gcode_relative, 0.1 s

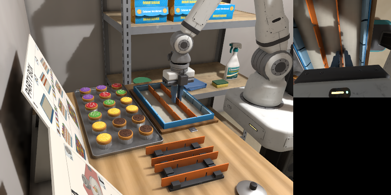R 409 -59 804, 0 0 -100, -99 -10 0, 13. Base. Camera 760 723 1250, -25 -85 -46, -96 27 2

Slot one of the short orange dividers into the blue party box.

G91 G1 X1.2 Y4.3 Z9.9 A0.0 B0.0 C0.7 S13.3
